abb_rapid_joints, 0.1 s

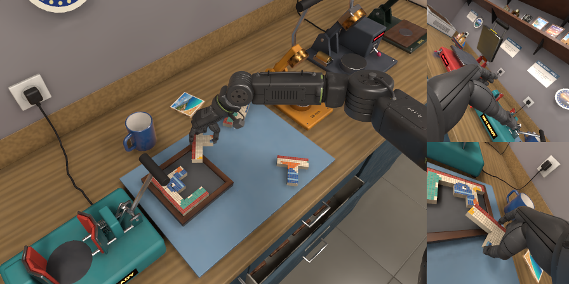R joints 68 54 -75 69 89 -47 -13, 629 -350 935, -3 4 -100, 93 38 -1, 33, tips 16 12 105, 16 76 107, 6 38 53, -8 36 48, -16 30 50. L joints -4 16 24 143 50 -54 72, 457 240 1162, 60 -80 -3, -80 -59 -8, 81, tips 13 10 103, 18 -89 104, 3 -89 105, -11 -90 102, -24 -88 86. Torso joints 765. Base. Camera 375 203 1700, 23 -57 -79, -93 -37 -1
T_ROB_R: MoveAbsJ [67.7,54.4,-74.6,68.8,89.2,-47.2,-12.5], vmax, fine, tool0;
T_ROB_R: g_MoveTo 33.0;
T_ROB_R: Set_thumb [15.9,11.6,104.5];
T_ROB_R: Set_index [15.8,76.2,106.9];
T_ROB_R: Set_middle [5.6,38.3,52.6];
T_ROB_R: Set_ring [-8.4,35.6,47.5];
T_ROB_R: Set_little [-15.8,29.8,50.3];
T_ROB_L: MoveAbsJ [-4.0,16.1,24.3,143.1,50.2,-53.6,72.0], vmax, fine, tool0;
T_ROB_L: g_MoveTo 80.6;
T_ROB_L: Set_thumb [12.6,10.3,103.3];
T_ROB_L: Set_index [17.8,-89.0,104.3];
T_ROB_L: Set_middle [3.3,-89.5,105.3];
T_ROB_L: Set_ring [-10.6,-90.1,102.1];
T_ROB_L: Set_little [-23.6,-87.9,85.7];
Set_torso [764.8];
Set_base [0.0,0.0,0.0];

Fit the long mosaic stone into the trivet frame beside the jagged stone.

T_ROB_R: MoveAbsJ [69.9,54.0,-79.1,74.8,74.6,-44.9,13.8], vmax, fine, tool0;
T_ROB_R: g_MoveTo 17.7;
T_ROB_R: Set_thumb [19.2,51.7,90.4];
T_ROB_R: Set_index [16.7,34.2,99.0];
T_ROB_R: Set_middle [5.6,38.3,52.5];
T_ROB_R: Set_ring [-8.8,34.9,47.1];
T_ROB_R: Set_little [-15.0,29.9,50.6];
T_ROB_L: MoveAbsJ [-3.9,16.2,24.3,143.2,50.2,-53.7,72.2], vmax, fine, tool0;
Set_base [0.0,-0.1,0.0];
